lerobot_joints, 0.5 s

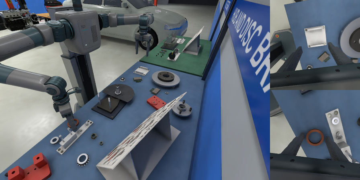R joints 76 87 -95 114 -99 73 -31, 425 -538 14, 0 0 -100, 86 -50 0, 76. L joints 92 46 -84 123 -85 95 -13, 500 202 180, 0 0 -100, 100 -1 0, 90. Torso joints 680. Base. Camera 938 -767 607, -36 70 -62, 88 47 2
{"right_j1.pos": 75.6, "right_j2.pos": 86.5, "right_j3.pos": -94.7, "right_j4.pos": 114.2, "right_j5.pos": -98.9, "right_j6.pos": 72.9, "right_j7.pos": -30.7, "right_grip.pos": 59, "left_j1.pos": 91.7, "left_j2.pos": 45.7, "left_j3.pos": -84.4, "left_j4.pos": 123.0, "left_j5.pos": -85.3, "left_j6.pos": 95.1, "left_j7.pos": -13.2, "left_grip.pos": 70, "t1.pos": 679.7, "forward.pos": 0.0, "left.pos": 0.0, "turn_left.pos": 0.0}

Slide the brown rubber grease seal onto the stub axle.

{"right_j1.pos": 76.0, "right_j2.pos": 86.7, "right_j3.pos": -94.3, "right_j4.pos": 114.3, "right_j5.pos": -98.4, "right_j6.pos": 73.6, "right_j7.pos": -31.5, "right_grip.pos": 38, "left_j1.pos": 91.7, "left_j2.pos": 45.6, "left_j3.pos": -84.4, "left_j4.pos": 122.9, "left_j5.pos": -85.3, "left_j6.pos": 95.1, "left_j7.pos": -13.2, "left_grip.pos": 70, "t1.pos": 679.7, "forward.pos": 0.0, "left.pos": 0.1, "turn_left.pos": 0.0}
